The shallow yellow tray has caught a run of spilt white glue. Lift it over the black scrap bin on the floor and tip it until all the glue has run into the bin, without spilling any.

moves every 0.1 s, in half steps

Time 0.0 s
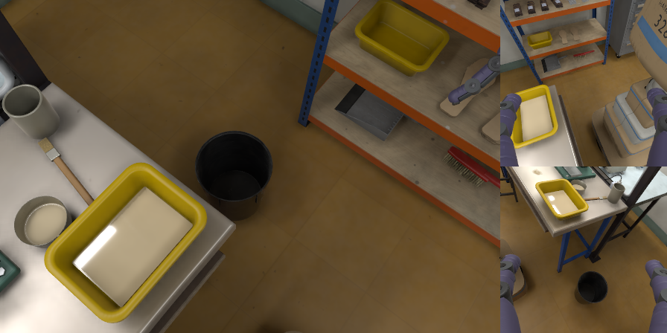C566 R560610341420559488472480594126t500426646i500574647e637575295 L452590230571554546554501416126t500575646i500426647e425567146

R500496497t500501500i500499500 L502498496
R499500496506498500500t500512500i500488500
R495502494513492502500
R488506492524486502500t500511499i500489499
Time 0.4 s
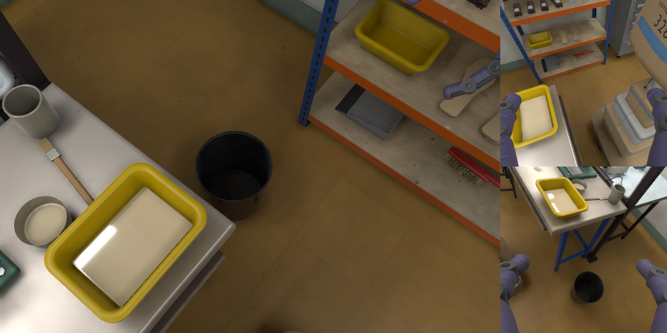C566 R559611340420559489468474591109t500437646i500563647e638576295 L452590229571554546554501416126t500575646i500426647e425567146

R481510491534480504500t500507499i500490499
R476516489542474504500t500506500i500489500
R471520486551468505500t500505500i500488500
R468522486555468503500t500506500i500488500
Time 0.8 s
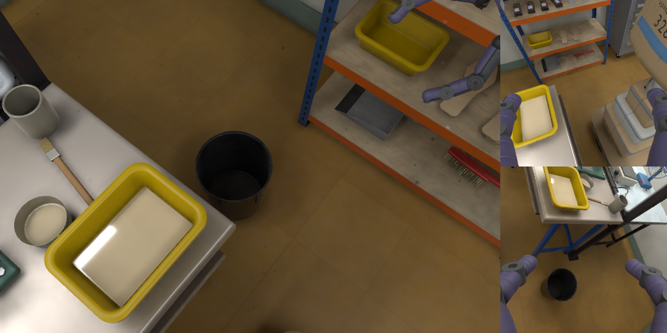C566 R554615339420560492453447571089t500444646i500550647e639577293 L452590229571554546554501416126t500575646i500426647e425567146

R467522485556466505500t500507500i500488500
R465524483556466505500t500508500i500488500
R465524483555466503500t500508500i500488500
R462526483557466502500t500508500i500488500
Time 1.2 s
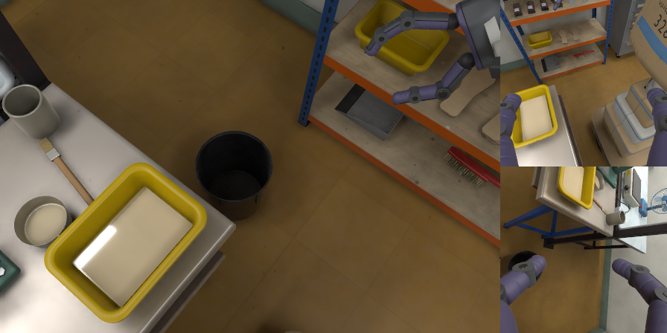C566 R546621336420560497442425531066t500454646i500536647e639578293 L452590229571554546554501416126t500575646i500426647e425567146

R462526483555466501500t500508500i500495500
R463526480555466501500t500508500i500495500
R461526479557466499500t500511500
R458528479555466498500t500502500i500494499
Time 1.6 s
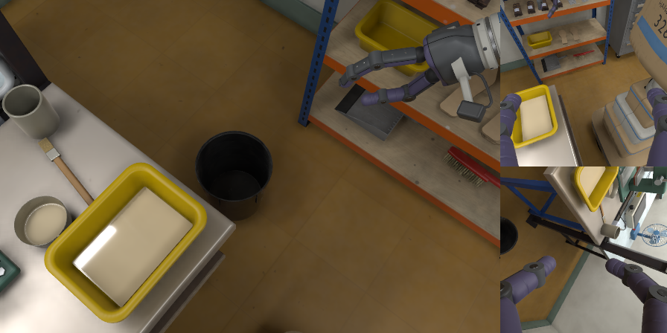C566 R538627333421561501440422484049t500465646i500530647e638578295 L452590229571554546554501416126t500575646i500426647e425567146

R458528479555466498500t500511498i500482495
R457530477555466498500t500503499i500496499
R458530476555466498500t500512498i500489497
R457530474554466496500t500500501i500510502
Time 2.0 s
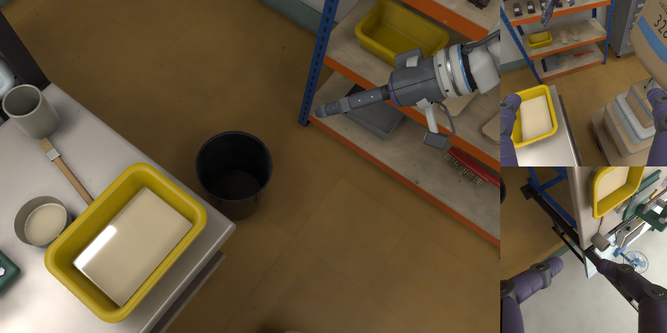C566 R529634329421561506448438442030t500473645i500519644e634580299 L452590229571554546554501416126t500575646i500426647e425567146

R456530473555466495500i500509502
R454532471554466493500
R453532467555466492500
R453532467555466492500
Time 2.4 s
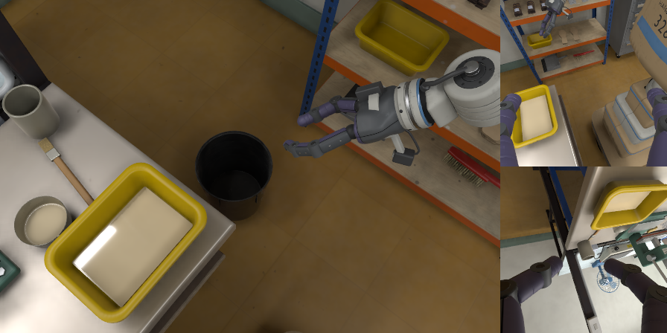C566 R519641323422562510464470412042t500470646i500529646e628584306 L452590230571554546554501416126t500575646i500426647e425567146

R453532464554464493500
R452534463554464493500
R450534461554466491500
R451534459556466489500
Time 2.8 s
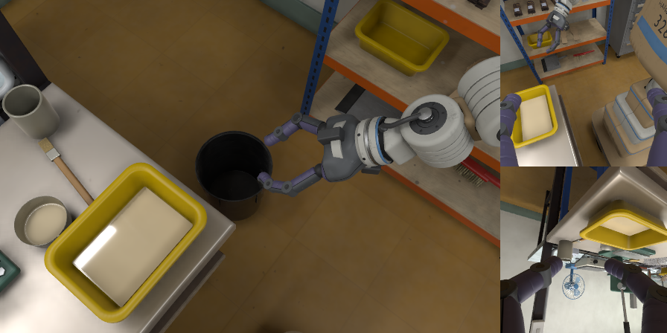C566 R508649317423562515488508401043t500470646i500530646e619591312 L452590229571554546554501416126t500575646i500426647e425567146

R451534456554466488500
R449536451553464489500
R448536450553464489500e424548521
R450536446554464488500
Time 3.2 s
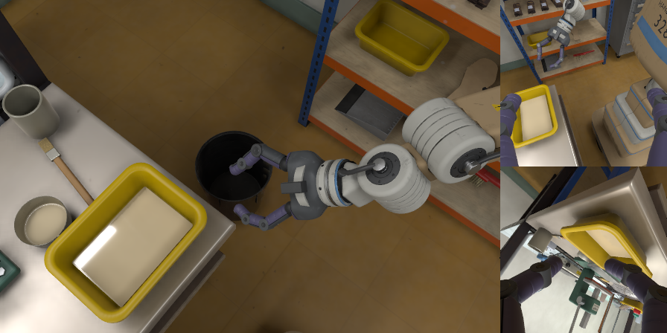C566 R498657307424562518515545412043t500470646i500530646e605601318 L452590229571554546554501416126t500575646i500426647e425567146

R447536440556466486500
R447538432553466486500
R446538424551466485500
R449534422547468486500
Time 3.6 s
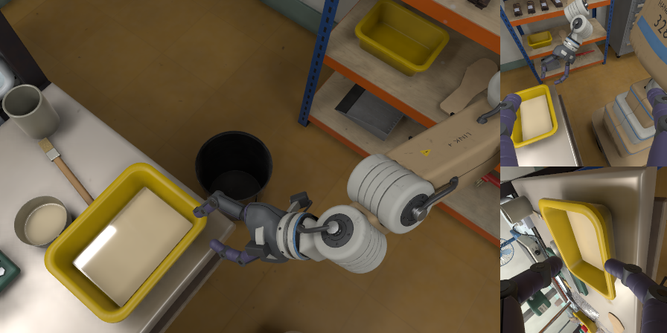C566 R486666293425562523540570440043t500470646i500530646e587614318 L452590229571554546554501416126t500575646i500426647e425567146

R456530426540474487500
R465522439530480491500
R476514454517488495500
R488508473509494497500
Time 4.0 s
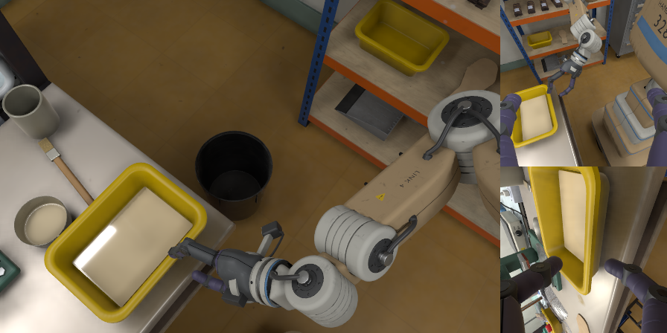C566 R479670282426562525551576459043t500470646i500530646e572623313 L452590229571554546554501416126t500575646i500426647e425567146

hold
hold
R501498499
hold
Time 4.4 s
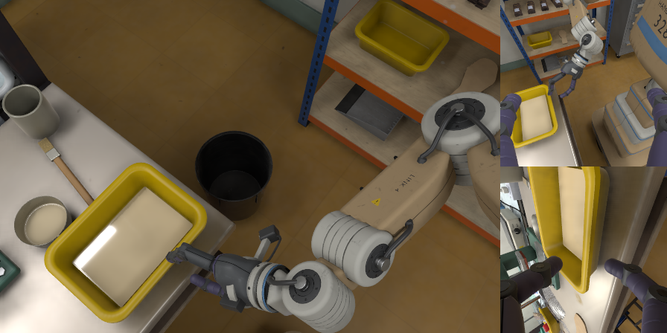C566 R479670281426562525551576460043t500470646i500530646e571624313 L452590229571554546554501416126t500575646i500426647e425567146

R497504500
R489512502
R477522505
R466532507
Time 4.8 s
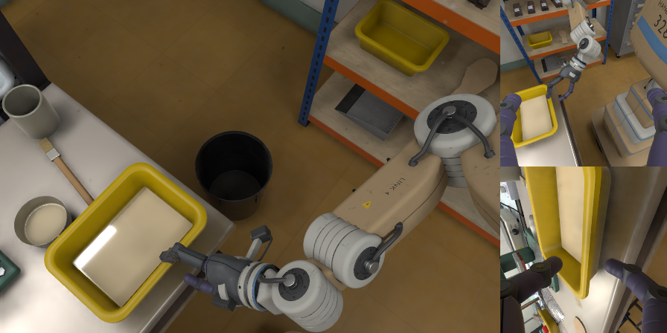C566 R475674282426562525551576460043t500470646i500530646e568624312 L452590229571554546554501416126t500575646i500426647e425567146

R464532509
R471524507t500501500i500499500
R481516506t500505500i500495500
R488512505
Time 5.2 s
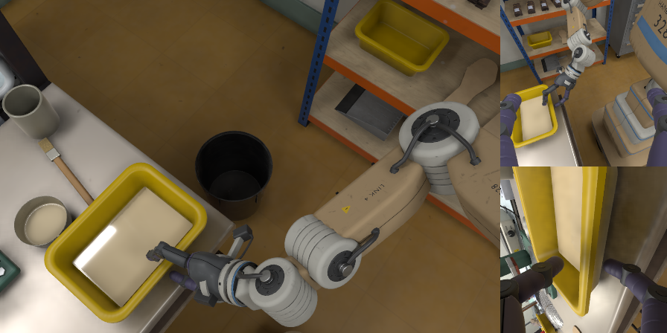C566 R469679284426562525551576460038t500473646i500527646e564625310 L452590229571554546554501416126t500575646i500426647e425567146

R493506501t500504500
Rt500503499i500495499
Rt500508498i500488497
Rt500502499i500496499
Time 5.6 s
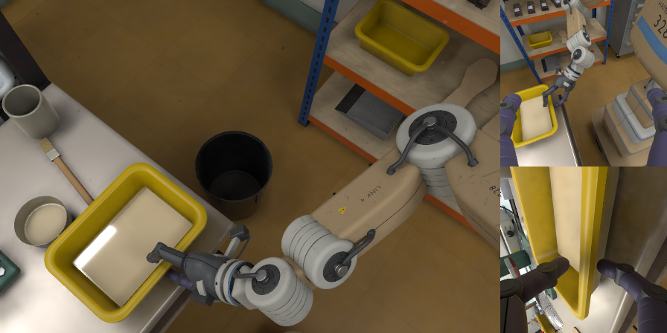C566 R468680284426562525551576460023t500479645i500519645e563626310 L452590229571554546554501416126t500575646i500426647e425567146

Rt500508498i500490497
Rt500501502i500499502
hold
Rt500501502i500500503
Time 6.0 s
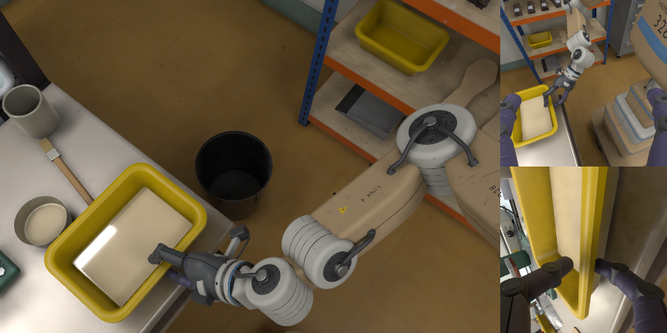C566 R468680284426562525551576460019t500481646i500517646e563626310 L452590229571554546554501416126t500575646i500426647e425567146

Rt500504500i500497501
Rt500505500i500495500
Rt500505500i500494500
Rt500505500i500495500
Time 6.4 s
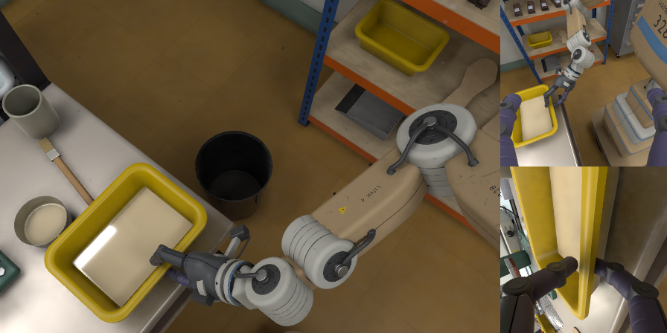C566 R468680284426562525551576460008t500487646i500512647e563626310 L452590229571554546554501416126t500575646i500426647e425567146

Rt500505500i500495500
Rt500505500i500494500
Rt500502499i500495498
Rt500511494i500483491
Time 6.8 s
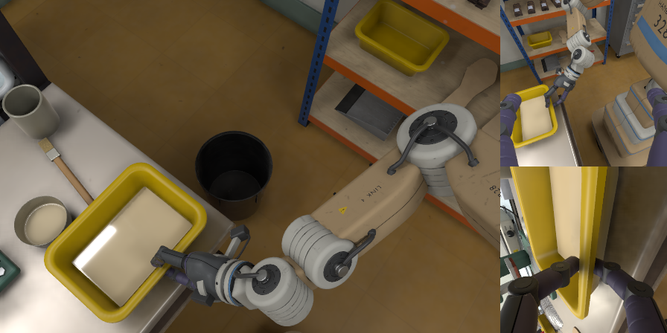C566 R468680284426562525551576460004t500489647i500510647e564626310 L452590229571554546554501416126t500575646i500426647e425567146

Rt500519489i500471482
Rt500523487i500467479
hold
hold
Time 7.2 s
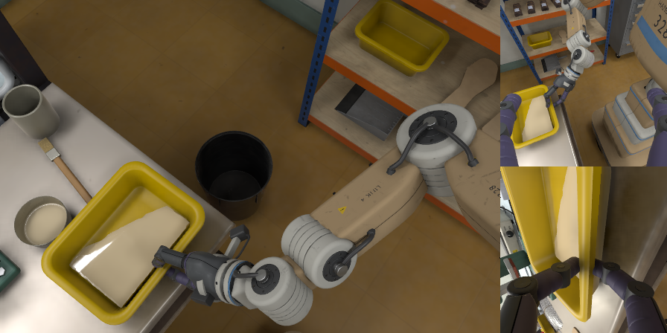C566 R468680284426563525551576460001t500491645i500508646e564626310 L452590229571554546554501416126t500575646i500426647e425567146

R501496499501500501500
hold
R503488500
R503474500
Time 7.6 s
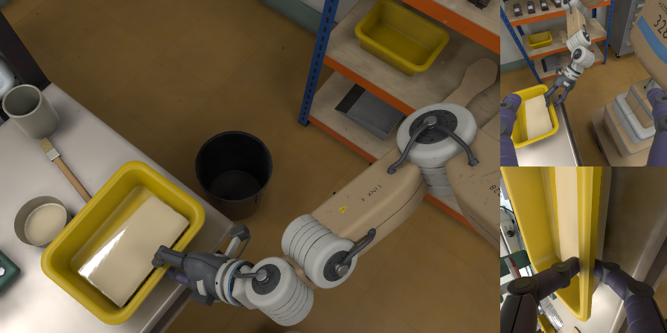C566 R469679284426562525551576460001t500491645i500508646e564626310 L452590229571554546554501416126t500575646i500426647e425567146

R503458500
R504442502
R509432513500504500500
R519426532500510500500
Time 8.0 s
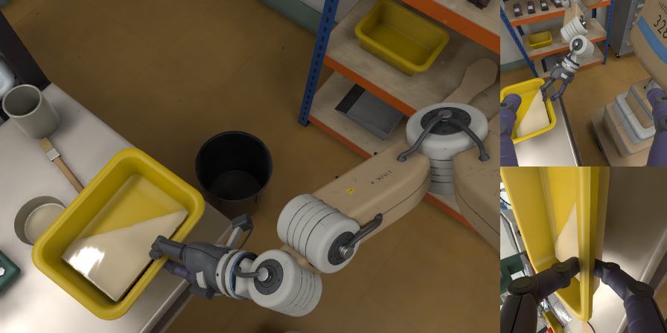C566 R470668286426563526550576459001t500491645i500508646e565625311 L452590229571553546554501416126t500575646i500426647e425567146

R532438558500516500500
R542452578499522499500
R551468590499526499500e518474519
R553480593499528499500e532472525
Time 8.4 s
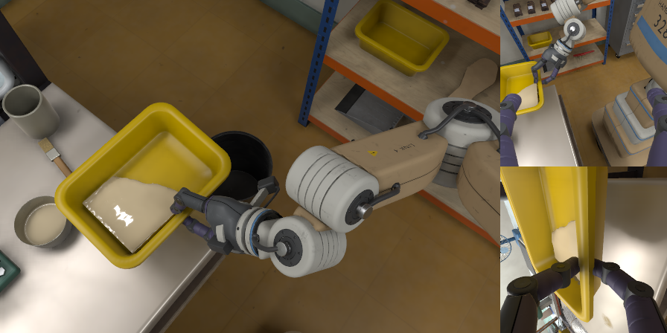C566 R479659302431563536544576451001t500491645i500508646e568624312 L452590229571553546554501416126t500575646i500426647e425567146

R555490594499528499500e546474523
R556496593499528499500
R555498591499526499500
R555500591499526499500
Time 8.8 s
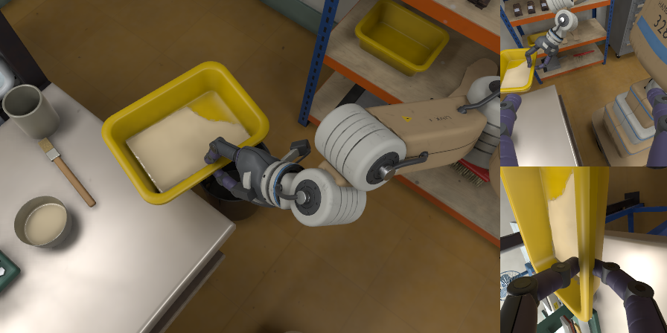C566 R490659322440565547535574442001t500491645i500508646e579619316 L452590229571554546554501416126t500575646i500426647e425567145

R555502591499526501500
R555506588499526501500
R555508585499526499500
R555510588499526499500
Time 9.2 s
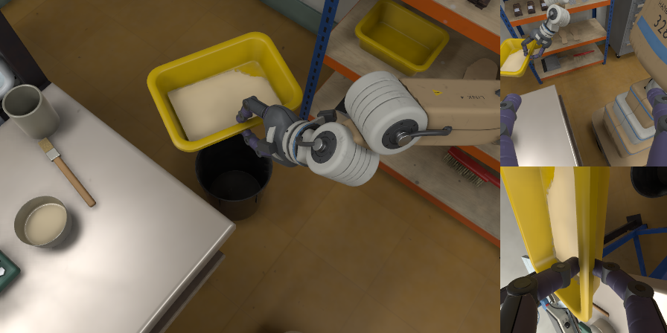C566 R502662341450567556524572435001t500491645i500508646e590615317 L452590229571554546554501416126t500575646i500426647e425567146

R552514583500524500500
R550516574500522500500
R543518561500518500500
R536520548500516500500
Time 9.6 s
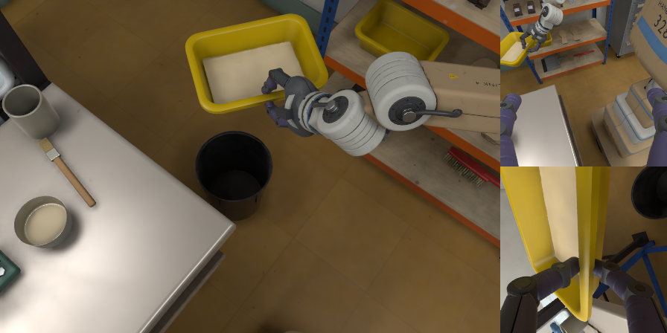C566 R511666357459568561515571431001t500491645i500508646e597612317 L452590230571554546554501416126t500575646i500426647e425567146

R526522531500512500500
R519520518
R511512506503502500500
hold
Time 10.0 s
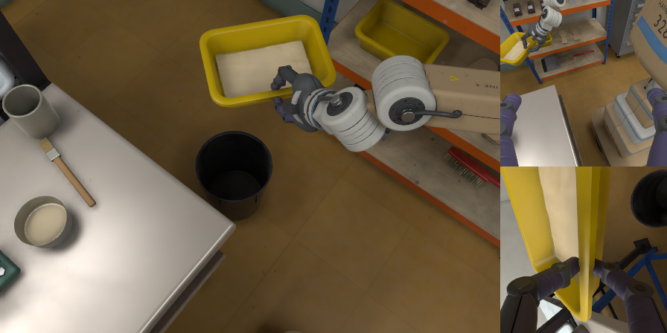C566 R515671361462568563512571431001t500491645i500508646e599613316 L452590230571554546554501416126t500575646i500426647e425567146

hold
hold
hold
hold
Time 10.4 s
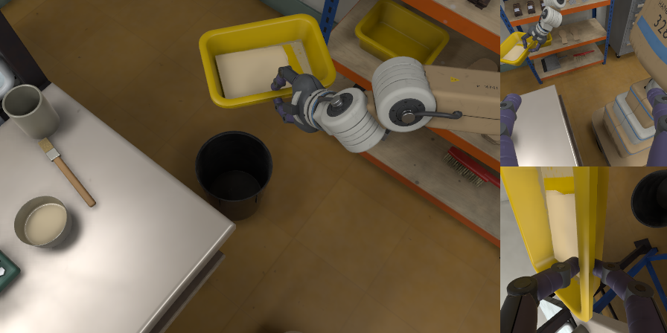C566 R515671361462568563512571431001t500491645i500508646e599613316 L452590230571554546554501416126t500575646i500426647e425567146

R499492493
hold
hold
hold
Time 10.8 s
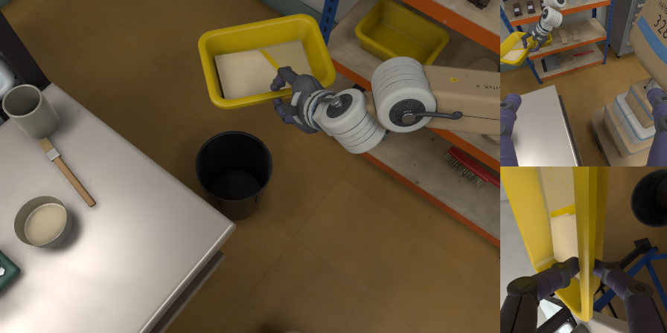C566 R515670360462568563512571431001t500491645i500508646e599613316 L452590229571554546554501416126t500575646i500426647e425567146

R500496497
R500502497e496508501 L500504497e500510508
R502512496e496518501 L500514497e498522513
R502522496e497532500 L503526497e497534514
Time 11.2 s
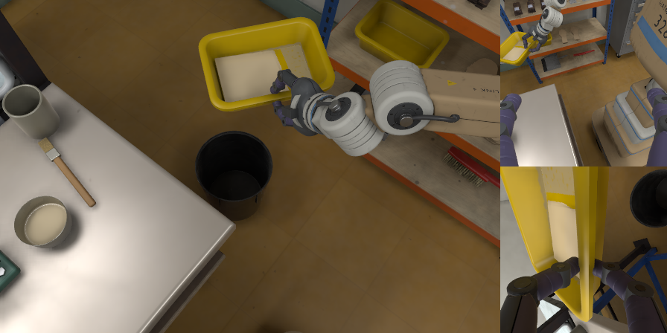C566 R515673360462568563512571431001t500491645i500508646e599614316 L452592230571554546554501416126t500575646i500426647e425569146

R501528499e497542500 L503532497e497542514
R500538497e497550500 L503542497e497552514
R500546497e497554500 L502550496e495558513
R500554497e496556498 L502556496e493562510
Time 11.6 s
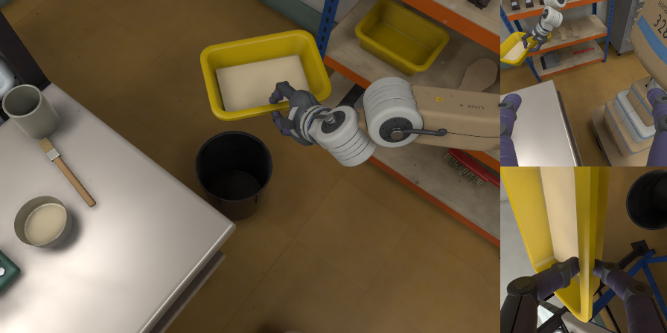C566 R515683360462568563512571431001t500491645i500508646e599624316 L452602230571554546554501416126t500575646i500426647e424580148

R501550499e497554500 L502552496e494558508
R502546496e497552500 L502550496e495556510
R502540496e497550500 L503544497e495552510
R500542497e496550501 L503544497e495550510
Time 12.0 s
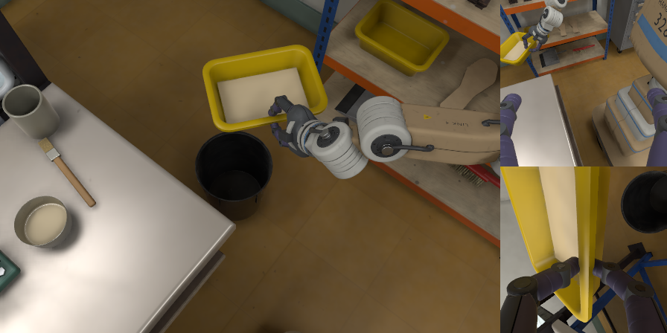C566 R515693360462568563512571431001t500491645i500508646e600634316 L452613230571554546554501416126t500575646i500426647e422593149

R501540499e496548501 L502542496e496548507
R500540497e496550501 L502544496e496550507
R502542496e496552501 L502546496e494550505
R500542497e496550501 L503544497e496548504
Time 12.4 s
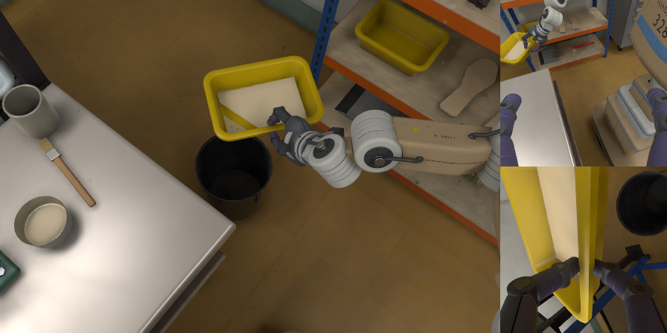C566 R515703360462568563512571431001t500491645i500508646e600644316 L452623230571554546554501416126t500575646i500426647e421603150

R501542499e496550501 L502546496e496550504
R501542499e496550501 L500546497e494550505
R501542499e496550501 L500546497e494550505
R500540497e494550503 L503542497e494548505
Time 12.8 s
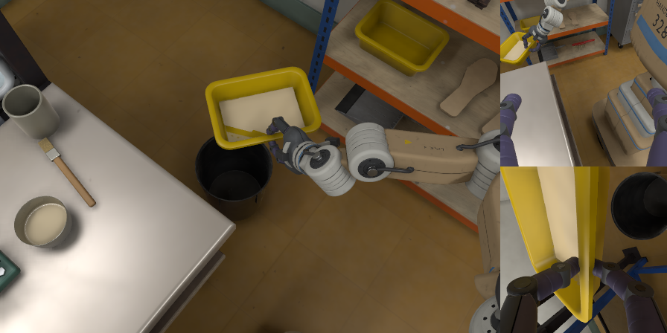C566 R515713360462568563512571431001t500491645i500508646e600654317 L452633230571554546554501416126t500575646i500426647e420614150

R500542497e494550503 L503544497e493552504
R501540499e494550503 L503544497e494550505
R501542499e496550501 L502544496e493552504
R500542497e496552501 L502544496e493552504
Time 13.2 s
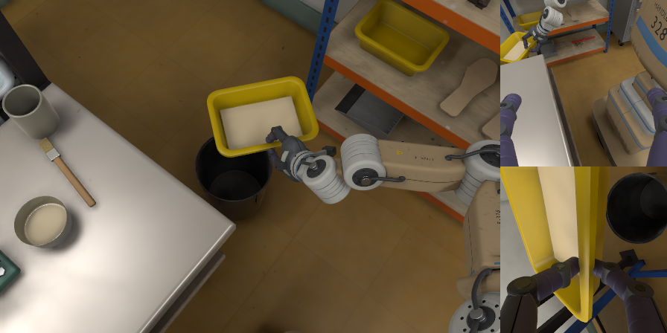C566 R515723360462568563512571431001t500491645i500508646e600664317 L452642230571554546554501416126t500575646i500426647e418625150

R500540497e494550503 L502544496e493552504
R500540497e494550503 L502544496e493552504
R501540499e496550504 L502544496e491552505
R501532499e496548504 L503536497e493546507
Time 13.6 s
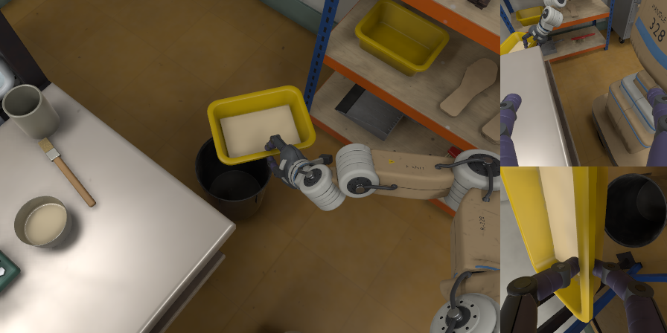C566 R515732360462568563512571431001t500491645i500508646e600674318 L452652230571554546554501416126t500575646i500426647e417637150

R500522497e496542504 L503526497e494538508
R500512497e493530501 L503516497
R500502500e494516500
hold
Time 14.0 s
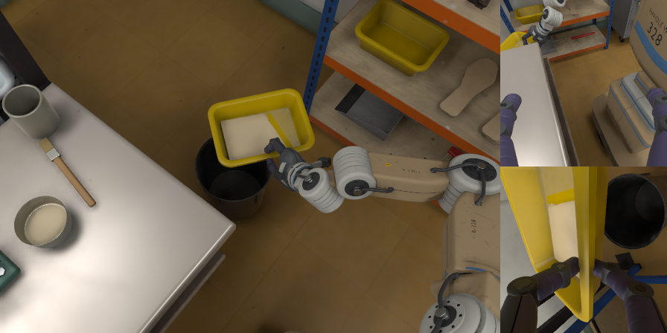C566 R515735360462568563512571431001t500491645i500508646e600680319 L452655230571554546554501416126t500575646i500426647e416642151

R500496497 L502500496
hold
hold
R503498497
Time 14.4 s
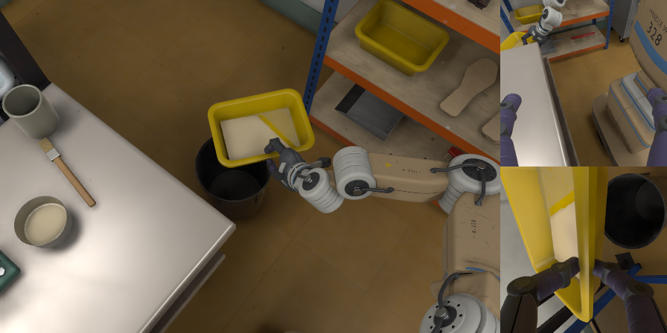C566 R515735360462568563512571431001t500491645i500508646e600680319 L452655229571554546554501416126t500575646i500426647e416642150

R514504495500502497500
R527514494499504490500
R538536500496500484500
R542560507495496483500
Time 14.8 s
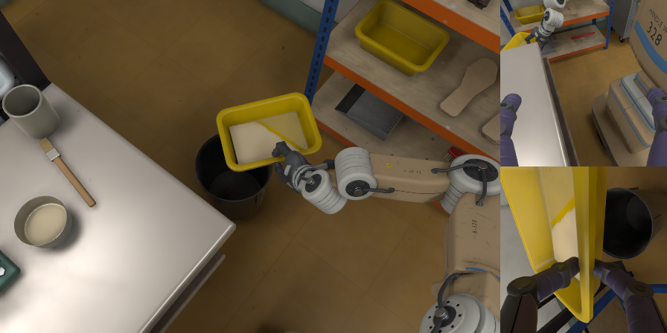C566 R521741360468572562517568429001t500491645i500508646e600680318 L452655229571554546554501416126t500575646i500426647e416642150

R545582513495492480500
R543592514495488477500
R539596518495486477500
R536598521497484476500
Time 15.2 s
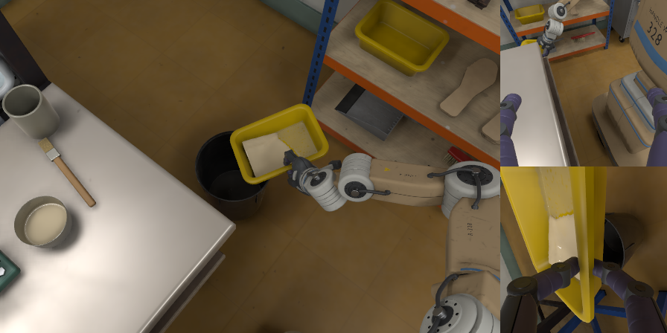C566 R529762364475579556533561428001t500491645i500508646e601683317 L452655229571554546554501416126t500575646i500426647e416642150

R530588527498480474500
R526574531497476473500
R519548535500472473500
R509518536501472475500
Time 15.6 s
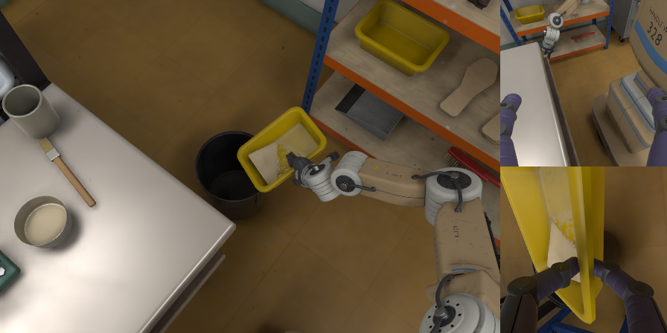C566 R534776371482584551557551435001t500491645i500508646e595688316 L452655230571554546554501416126t500575646i500426647e416642150

R501488537502472473500
R499470537504472475500
R496464534505472476500
R492464532507472475500
